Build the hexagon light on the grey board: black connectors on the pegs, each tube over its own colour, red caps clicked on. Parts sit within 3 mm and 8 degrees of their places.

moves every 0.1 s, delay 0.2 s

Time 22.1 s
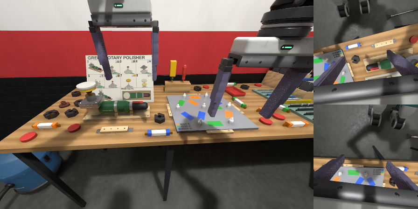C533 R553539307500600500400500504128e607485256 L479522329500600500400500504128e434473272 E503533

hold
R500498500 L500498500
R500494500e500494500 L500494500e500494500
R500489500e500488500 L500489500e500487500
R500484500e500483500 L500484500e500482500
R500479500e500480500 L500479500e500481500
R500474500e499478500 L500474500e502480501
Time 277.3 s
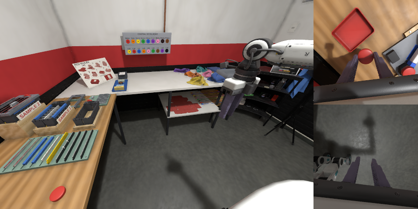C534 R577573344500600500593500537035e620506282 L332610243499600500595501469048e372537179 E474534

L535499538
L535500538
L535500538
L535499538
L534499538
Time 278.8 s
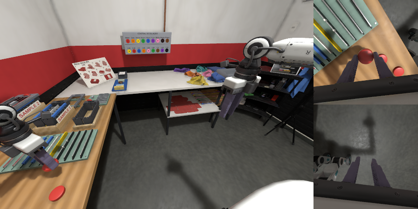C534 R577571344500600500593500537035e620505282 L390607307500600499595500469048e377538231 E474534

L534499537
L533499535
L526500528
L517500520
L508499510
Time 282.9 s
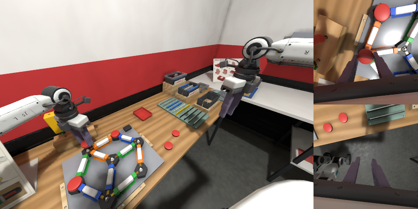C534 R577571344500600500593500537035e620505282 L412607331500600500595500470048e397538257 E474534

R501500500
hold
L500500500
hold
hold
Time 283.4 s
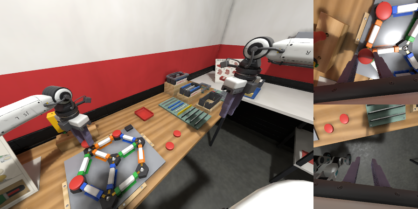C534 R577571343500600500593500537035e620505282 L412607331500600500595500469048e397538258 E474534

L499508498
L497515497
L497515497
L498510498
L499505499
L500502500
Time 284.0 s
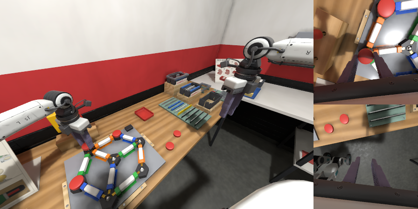C534 R577571344500600500593500537035e620505282 L411612330500600500595500470048e396541257 E474534

hold
hold
L500503499
L500505499
L500506499
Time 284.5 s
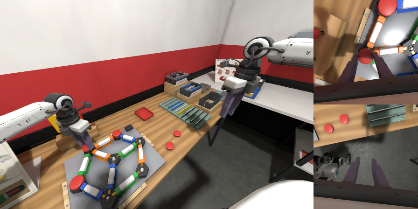C534 R577571344500600500593500537035e620505282 L411613330500600500595500470048e396541257 E474534

L500506500
L500506500
L500505500
hold
hold
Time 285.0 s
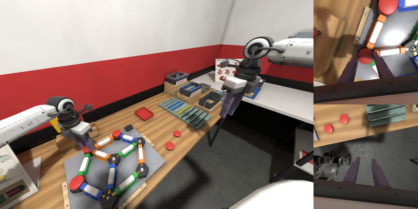C534 R577571344500600500593500537035e620505282 L411617330500600500595500470048e396543256 E474534

hold
hold
L499500500500500500510
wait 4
L501500500
hold
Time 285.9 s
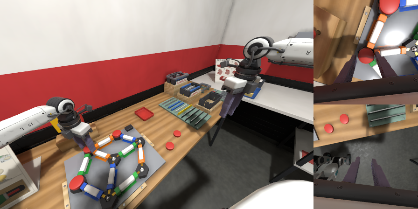C534 R577571344500600500593500537035e620505282 L411617330500600500595500470058e396543256 E474534

L500497500
L500494500
L500493500
L500494501
hold
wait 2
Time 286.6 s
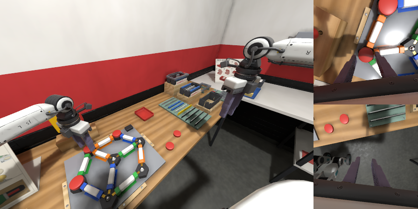C534 R577571344500600500593500537035e620505282 L411614330500600500595500470058e396542256 E474534

L501500500500500500460
hold
L500500500
hold
hold
hold
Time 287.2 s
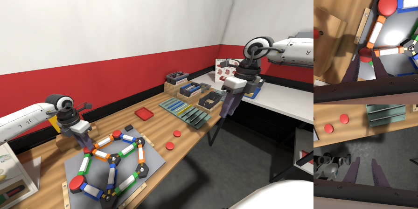C534 R577571344500600500593500537035e620505282 L411614330500600500595500470035e396542257 E474534

L500502500
L500505500
L500508500
L500509500
L500512500
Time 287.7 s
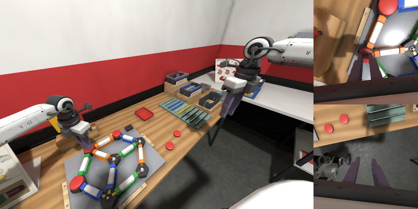C534 R577571344500600500593500537035e620505282 L411616330500600500595500470018e396542257 E474534

L500516500
L500518500
L500518500
L500518500
hold
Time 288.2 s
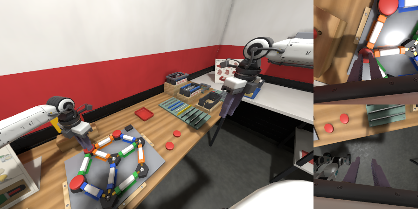C534 R577572344500600501593500537035e620505283 L410616331500600501595500470018e396543258 E474534

hold
L498502497499499500500
L496486492499498500540
L492473478500494500540
L490468464501491500540
L491476454501490500540
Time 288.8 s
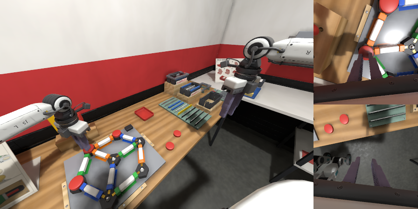C534 R577571343500600500593500537035e621505281 L410612327500600499596500472018e395542255 E474534

L496484451500489499540
L501491449499489499530
L505496448499490500500
L507500447499490500500
L507501447499490499500
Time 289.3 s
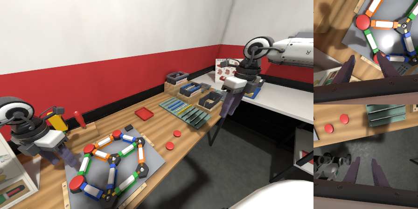C534 R577571344500600500593500537035e620505282 L407602301500600501600500492071e378537234 E474534

L505500447499490499500
L503500447498489499500
L499501447498489499500
L495501447499489500500
L490500448499488500500
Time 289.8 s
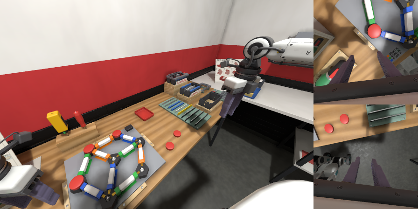C534 R577571344500600500593500537035e620505282 L410602275500600501600500510071e370537211 E474534

L486500449499488500500
L481501451499488499500
L476500453499488499500
L471500457499488500500
L467500460499488500500
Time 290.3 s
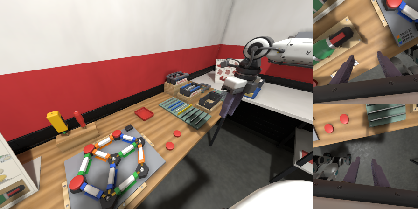C534 R577571344500600500593500537035e620505282 L402602244500600501594499534071e372536178 E474534

L463500463499488500500e527498454
L460500466499489501500e525500463
L458500469499490501500e521501473
L456501472499490500500
L454501475500490500500
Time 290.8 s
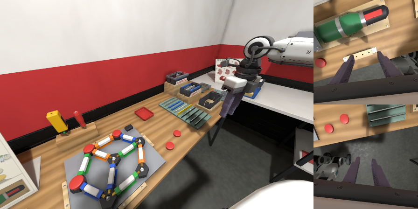C534 R577571344500600500593500537035e620505282 L382602223500600500584500554071e387534150 E474534

L453501476500490501500
L455504475499489501500
L457508473499489501500e502501498
L462517470500490501500e504503496
L468525468500490501500e505501495
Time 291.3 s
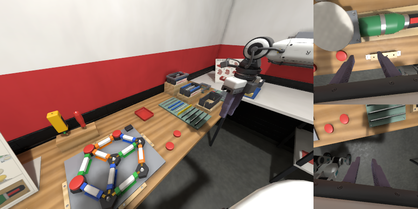C534 R577572344500600500593500537035e620505282 L357604209501600500572499570071e393532143 E474534

L476530468500489501500e505501495
L482532469500490501500
L487527475500493501500
L492520483500495501500
L496510491
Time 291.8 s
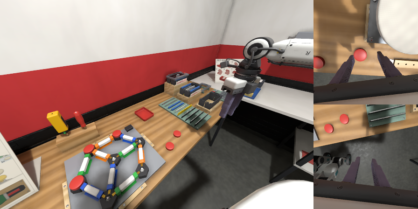C534 R577572344500600500593500537035e620505282 L343619191501600500557499582071e395534141 E474534

hold
hold
hold
hold
L501509500
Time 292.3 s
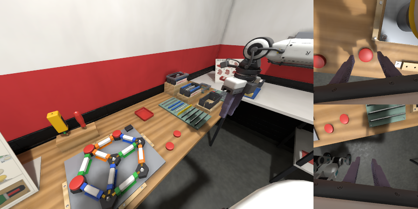C534 R577572344500600500593500537035e620505282 L341622188500600501554500584071e396533140 E474534

L501517500499500500468
L501513500
L500504500
hold
hold
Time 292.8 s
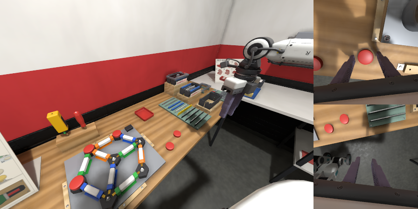C534 R577572343500600500593500537035e621505282 L342627188500600500554500584056e395533141 E474534

hold
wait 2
R489512504500500500536 L502483503
R477525509 L506466507e508500493
R471533513 L515462518500501500500
R468535515 L523464528500502499500
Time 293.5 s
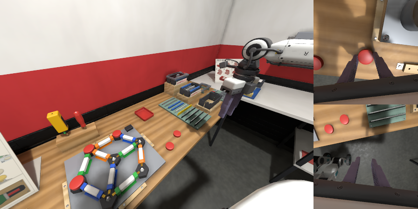C534 R575574344500600500593500537035e620505284 L342624188500600500554500584047e395533141 E474534

R467536515 L528468532500502499500
R466536515 L530471534500502499500
R466536515 L534477536500503499500e490503509
R466536515 L537485536e488505511
R466536515 L539492536500502499500e486503513
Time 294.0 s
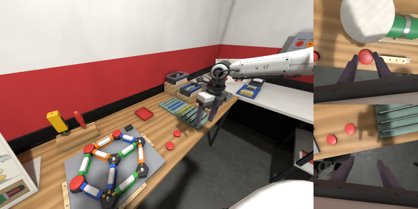C534 R558593352501600500593499537071e606502300 L354604203499600500557501582047e396532140 E474534

R465536515 L541497536501503499500e484501517
R465537515 L541500536e481503522
R467535514 L540500536500502499500
R474528512 L540500537500503499500
R481519509 L539500539
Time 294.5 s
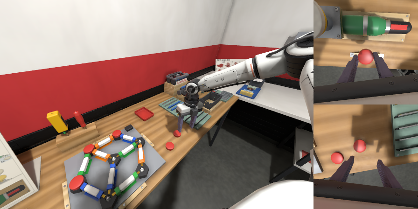C534 R539613359501600499593500537071e585505317 L376600223499600500560501580047e387533149 E474534

R490509505 L537500540501502500500
R497502502 L536500540501503500500
L536500541
L535500542500502499500
L533500544500502499500e492502564
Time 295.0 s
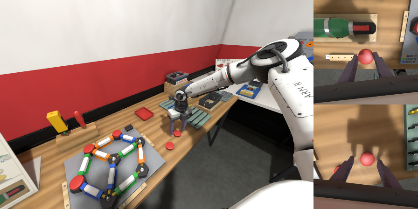C534 R530622363500600500593500537071e575510322 L395600242499600500564501577047e374535174 E474534

L532500544501502499500e498498561
L531500545501503500500e503500559
L530500545501503500500
R500500500 L529500546501502500500
L528500546501502500500
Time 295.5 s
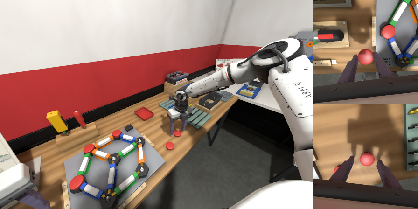C534 R530622363500600500593500537071e575510322 L415600269500600499568501574047e370536210 E474534

L528500547501503500500
L527501548
L526505547501502499500
L526510546501503499500
L526518542501503500500
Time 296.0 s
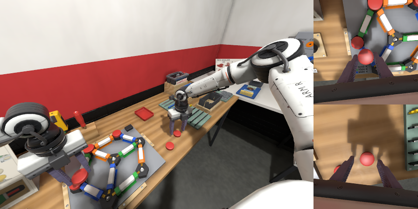C534 R530622363500600500593500537071e575510322 L431600295499600499570501571047e381538240 E474534

L525525537
L519525528502502500500
L512520518
L506511509
hold
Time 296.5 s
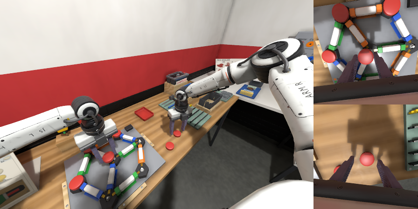C534 R530622363500600500593500537071e575510322 L445610316500600499573501568047e398542258 E474534

hold
hold
hold
Re498497502 L500503499
L500507499499500500500
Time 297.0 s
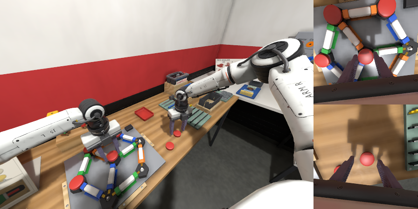C534 R530622363500600500593500537071e575510322 L447613319500600501574500567047e400544259 E474534

L500508500
L500507500
L500505500
L500505500
hold
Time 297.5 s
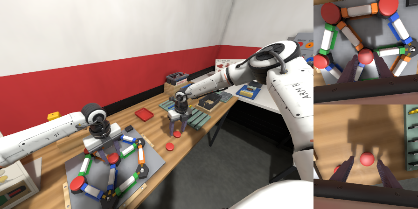C534 R530624363500600500593500537071e575511323 L447618318500600500574500567047e400546259 E474534

hold
L500501500500500500510
hold
hold
hold
L500499500
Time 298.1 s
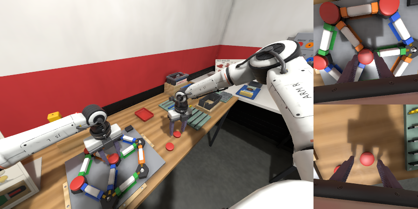C534 R530624363500600500593500537071e575511323 L446619319500600500574500567053e401547260 E474534

L500496500
L500493500
L500493500
L501495500
L501497500
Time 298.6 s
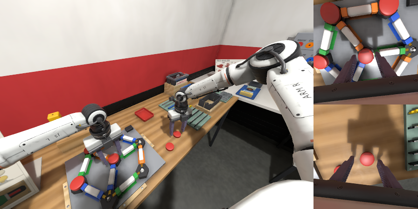C534 R530624363500600500593500537071e575511323 L447618318500600500574500567057e400546259 E474534

hold
hold
L500500500500500500461
hold
hold
hold
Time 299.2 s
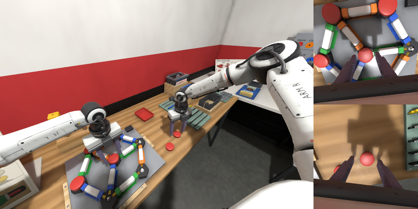C534 R530624363500600500593500537071e575511323 L447616318500600500574500568057e400545260 E474534

hold
hold
L500502500
L500505500
L500508500
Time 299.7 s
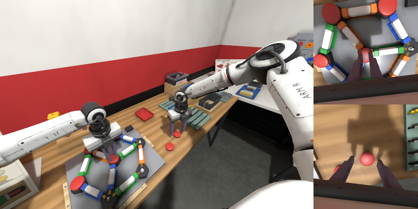C534 R530624363500600500593500537071e575511323 L447616318500600500574500568018e400545260 E474534

L500509501
L499513500
L499518500
L499520500
hold
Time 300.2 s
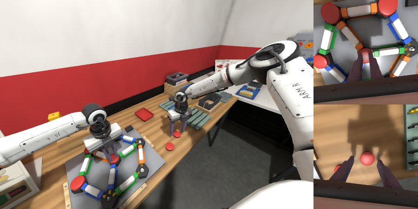C534 R530624363500600501593500537071e574511323 L447618319500600500574500567018e400546260 E474534

hold
L500513500
L500508500
L500502500
L500499500
L500501500
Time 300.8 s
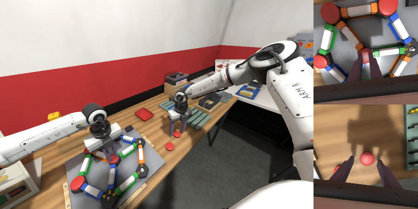C534 R530624363500600500593500537071e574511323 L447617319500600500574500567018e401546260 E474534

L500505500
L500509500
L499514500
L499518500
L499522500
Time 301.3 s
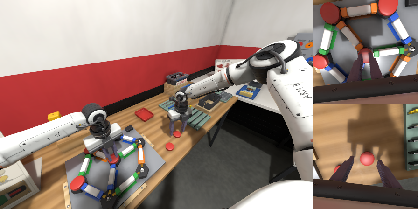C534 R530624363500600500593500537071e575511323 L447617319500600500574500568018e400546260 E474534

L499523500
hold
hold
R500512505
R501520507499500500467
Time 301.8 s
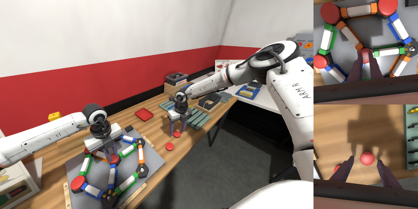C534 R530624363500600501593500537071e574511324 L446618320500600500574500568018e400546261 E474534

R501515506
hold
R499502502
hold
R500502502
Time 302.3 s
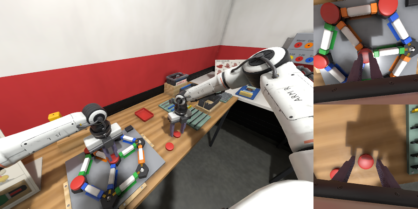C534 R530629365500600500593500537054e573515325 L446618320500600500574500568018e400546261 E474534

hold
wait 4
R499503504
R498504505
hold
hold
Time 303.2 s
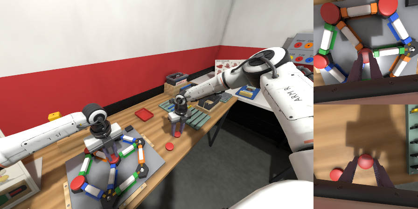C534 R531629365500600500593500537047e573515325 L446618320500600500574500568018e400546261 E474534

hold
R499490501 L499508500
R498476499 L499494500
R494469488 L499483500
R490469474 L501477499
R487475466 L501486499
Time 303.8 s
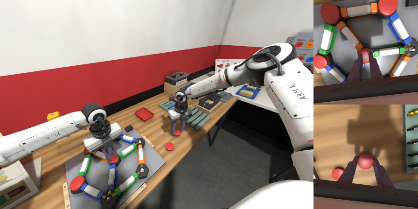C534 R530623364500600500593500537047e575511322 L447616318500600499574501568018e401545259 E474534

R485482464e507486492
R485488463e506491494
R486492464e503494496
R489495471e504500498
R492498480e502502500
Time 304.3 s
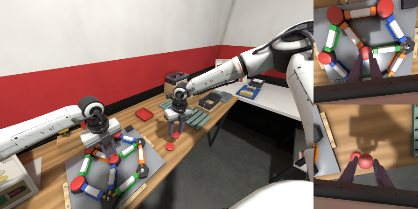C534 R523611347500600500593500537047e578501317 L447611318500600500574500568018e400543260 E474534

R496500490e500500500 L500500501
Re499499500
hold
hold
R500501500
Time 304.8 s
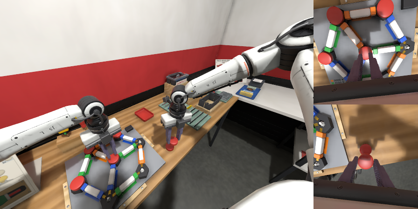C534 R520609337500600500593500537047e579500317 L447610319500600500574500568018e400543260 E474534

hold
R500500498
hold
R500500499
hold
hold
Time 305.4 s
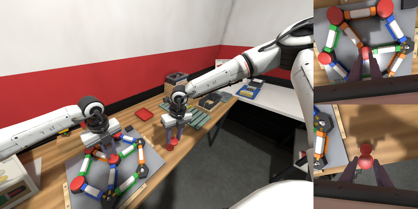C534 R520609337500600500593500537047e579500316 L447610319500600500574500568018e400543260 E474534

B500500502
B500500511
R500500500 B501500528
R499500500 L499501499 B501500545
L498501499 B501500556
B501500560
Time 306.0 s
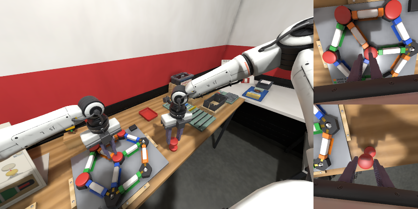C534 R520609337499600500593501537047e580500315 L447610319500600500574500568018e401543262 E474534

B501500557
R500500500 L500500500 B501500547
B501500532
B501500514
R502500500 L502500501
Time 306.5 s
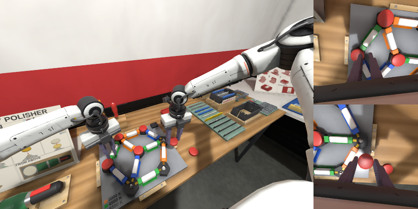C534 R520609337500600500593500537047e580499316 L446611318500600500574500568018e401543261 E474534

hold
hold
hold
hold
hold
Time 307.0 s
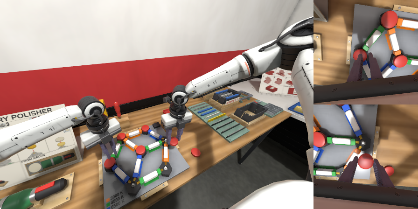C534 R520609337500600500593500537047e579499316 L447611319500600500574500568018e400543260 E474534

R495501488e500499500 L490500485500501500540
R490501474e499503502 L479501469500503500540
R486502465e493500502 L472501459500504500540
R484503461e489501504 L471501456500504500540
R484506461e487504507 L470502455499504500500
